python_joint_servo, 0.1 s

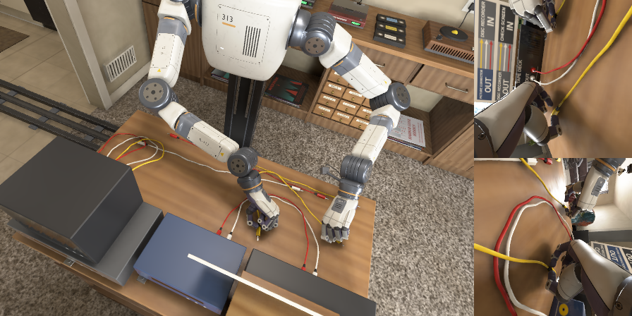R joints 61 -5 -87 68 34 -40 -15, 572 232 812, 60 0 -80, 0 100 -1, 1, tips 18 34 107, 22 55 108, 6 45 63, -10 43 55, -22 42 50. L joints -10 63 -5 108 35 -40 -14, 509 465 810, 31 46 -83, -83 56 0, 10, tips 17 -29 106, 17 -65 108, 6 -43 74, -10 -40 66, -22 -40 59. Torso joints 680. Camera 916 187 1572, -60 -10 -79, -30 95 10
right.servo_j([1.064, -0.095, -1.521, 1.191, 0.585, -0.702, -0.254])
right.gripper.move(0.001)
right.move_thumb(0.018, 0.034, 0.107)
right.move_index(0.022, 0.055, 0.108)
right.move_middle(0.006, 0.045, 0.063)
right.move_ring(-0.010, 0.043, 0.055)
right.move_little(-0.022, 0.042, 0.050)
left.servo_j([-0.175, 1.104, -0.095, 1.884, 0.608, -0.698, -0.248])
left.gripper.move(0.010)
left.move_thumb(0.017, -0.029, 0.106)
left.move_index(0.017, -0.065, 0.108)
left.move_middle(0.006, -0.043, 0.074)
left.move_ring(-0.010, -0.040, 0.066)
left.move_little(-0.022, -0.040, 0.059)
torso.move(0.680)

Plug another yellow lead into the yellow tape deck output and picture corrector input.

right.servo_j([1.048, -0.097, -1.525, 1.176, 0.567, -0.678, -0.254])
right.gripper.move(0.000)
right.move_thumb(0.019, 0.042, 0.103)
right.move_index(0.020, 0.049, 0.104)
right.move_middle(0.006, 0.046, 0.063)
right.move_ring(-0.011, 0.043, 0.056)
right.move_little(-0.021, 0.041, 0.051)
left.servo_j([-0.170, 1.088, -0.108, 1.868, 0.596, -0.686, -0.254])
left.move_index(0.018, -0.065, 0.108)
left.move_little(-0.022, -0.040, 0.060)
